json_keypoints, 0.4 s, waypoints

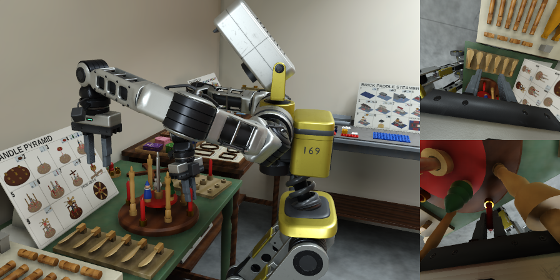R 293 38 91, -18 10 -98, -50 -87 0, 13. L 445 341 309, 0 0 -100, 98 -18 0, 36. Base. Camera -2 1178 642, 19 -94 -29, -98 -21 2
{"right": {"points": [314.2, 25.7, 208.7, 301.2, 52.3, 91.2, 284.7, 23.7, 91.2]}, "left": {"points": [444.6, 340.6, 428.7, 472.3, 335.5, 308.8, 417.6, 345.8, 308.6]}, "base": [0.0, 0.0, 0.000]}

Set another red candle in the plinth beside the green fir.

{"right": {"points": [313.6, 25.1, 198.5, 297.4, 46.0, 81.0, 287.3, 28.6, 81.0]}, "left": {"points": [444.5, 340.3, 428.8, 472.2, 335.2, 308.9, 417.5, 345.5, 308.8]}, "base": [-0.1, 0.0, 0.000]}
